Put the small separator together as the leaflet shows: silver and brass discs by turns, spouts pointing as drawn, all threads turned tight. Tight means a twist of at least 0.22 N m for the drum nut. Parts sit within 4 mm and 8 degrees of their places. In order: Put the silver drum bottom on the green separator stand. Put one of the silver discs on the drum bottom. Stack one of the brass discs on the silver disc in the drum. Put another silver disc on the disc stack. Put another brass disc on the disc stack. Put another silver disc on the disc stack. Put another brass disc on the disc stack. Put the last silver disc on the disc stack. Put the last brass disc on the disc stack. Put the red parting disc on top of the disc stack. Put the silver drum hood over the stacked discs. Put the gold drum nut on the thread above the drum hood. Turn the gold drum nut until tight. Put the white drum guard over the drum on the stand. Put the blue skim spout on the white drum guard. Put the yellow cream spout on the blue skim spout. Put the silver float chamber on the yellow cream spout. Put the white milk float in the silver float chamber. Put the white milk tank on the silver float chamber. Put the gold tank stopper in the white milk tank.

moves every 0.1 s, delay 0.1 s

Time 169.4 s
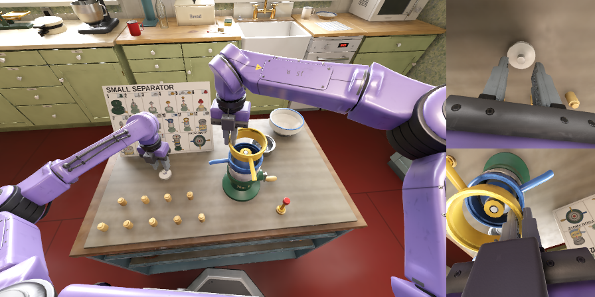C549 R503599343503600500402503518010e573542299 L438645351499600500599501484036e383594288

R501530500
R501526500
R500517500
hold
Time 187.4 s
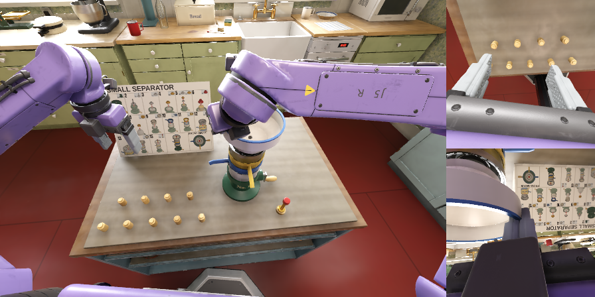C549 R498578335482582554406502465005e590534287 L428594332500600500599500484080e373569277

R499511500
hold
hold
hold
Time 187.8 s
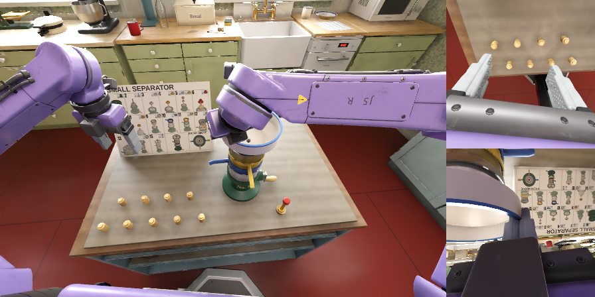C549 R497582336482582554406502465005e589535288 L428594332500600500599500484080e373569277

R501500499500500500515
hold
hold
hold
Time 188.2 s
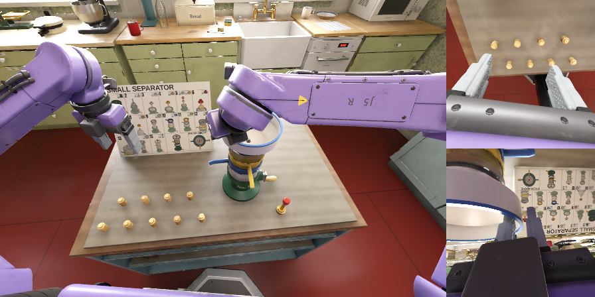C549 R497582336482582554406502465020e589535289 L428594332500600500599500484080e373569277

R500500500
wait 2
R500484500
R503468498499500500500
R517459491497501499500
R534462481494502498525
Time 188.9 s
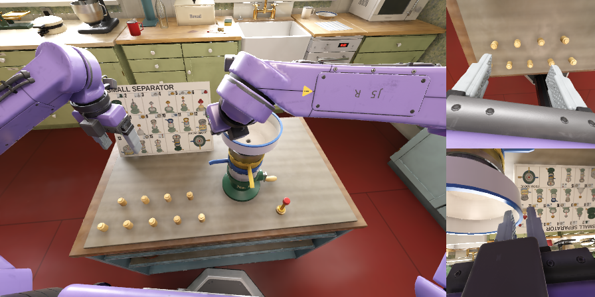C549 R498576335482583553406502465020e589534287 L428594332500600500599500484080e373569277

R551473472491504497500
R562487466488505497500
R567502465486506496500
R568514467485506496500
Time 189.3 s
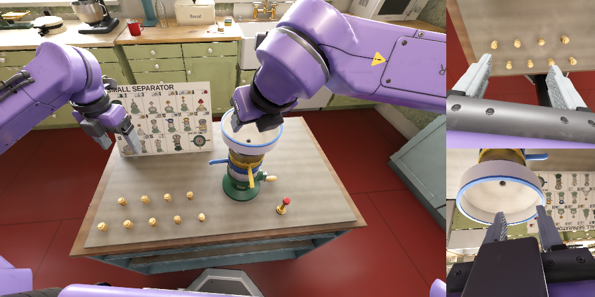C549 R513568327486588546405501469045e598532279 L428594332500600500599500484080e373569277

R566526472485507496500
R563537476485507496500
R557548482485507496500
R550557486485506497500
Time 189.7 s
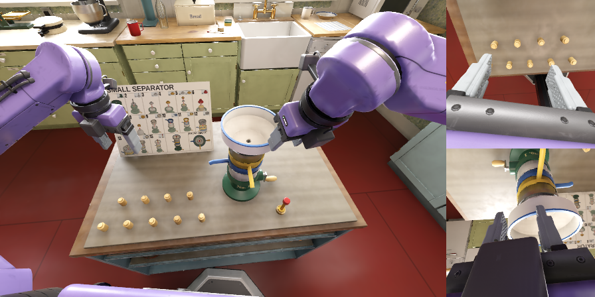C549 R533576319492594533403501475045e612538270 L428594332500600500599500484080e373569277

R540564490485506497500
R531569492485506497500
R522572493485507497500
R516574494485507497500
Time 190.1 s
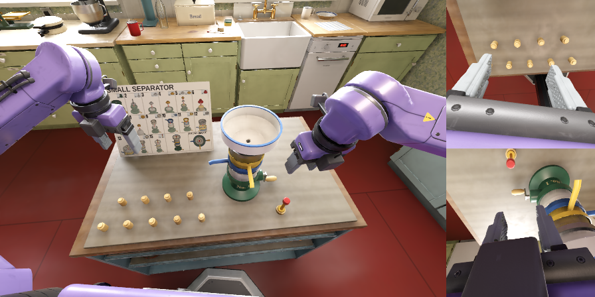C549 R546596316497598518402500482045e620548265 L428593332500600500599500484080e373569277

R511575494486506498500e502525514
R508573495488505499500e501526515
R505564496492504499500
R503552497495502499500
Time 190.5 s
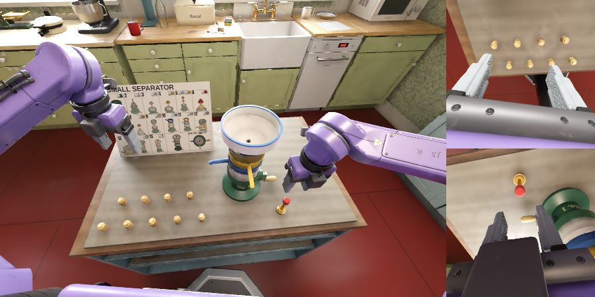C549 R550619314500600503401500488045e621555269 L428594332500600500599500484080e373569277

R501533498
R500517499
hold
hold
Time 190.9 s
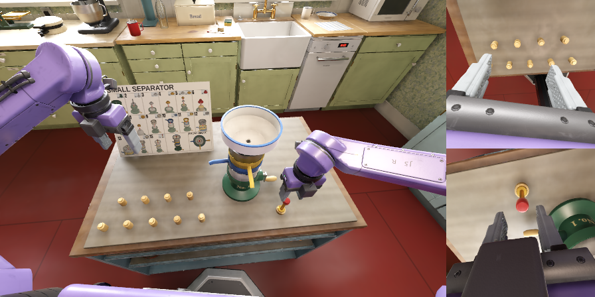C549 R550630314500600500401500489045e621560272 L428594332500600500599500484080e373569277

hold
hold
R499507500
R498514500500501501500
R498522500
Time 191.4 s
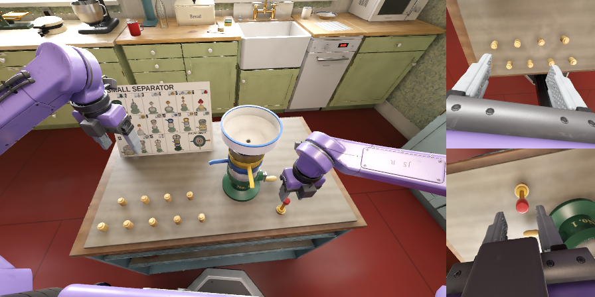C549 R550631314500600500401500489045e621560272 L428594332500600500599500484080e373569277

R498526500
R499526500
R500522500
R500514500
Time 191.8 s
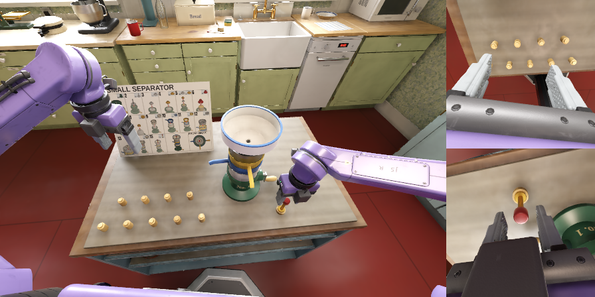C549 R549639314500600500400500490045e620563274 L428594332500600500599500484080e373569277

R500507500
hold
R500501500500500500460
R500500500500500500460
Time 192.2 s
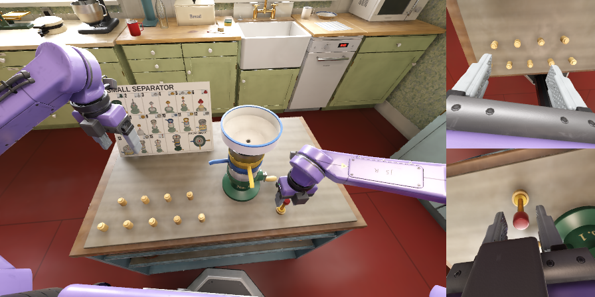C549 R549641314499600500400499490044e620564274 L428594332500600500599500484080e373569277

R500500500500500500470
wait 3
R500485500
R500468501
R500450503
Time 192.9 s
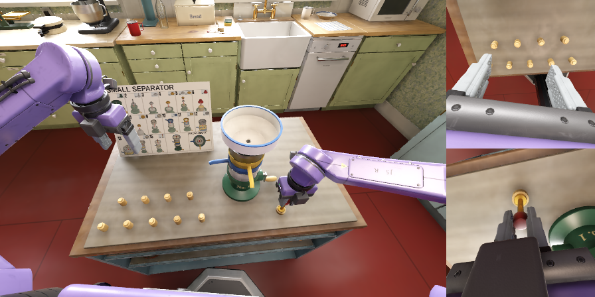C549 R549641314500600500400500490020e620564274 L428594332500600500599500484080e373569277

R499439506
R498433510
R498430512
R497429514
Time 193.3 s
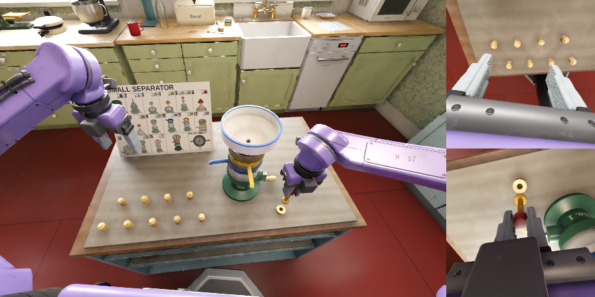C549 R549624316499600500400499490020e620557272 L428594332500600500599500484080e373569277

R497429514
R497429514
R497430515
R496430515
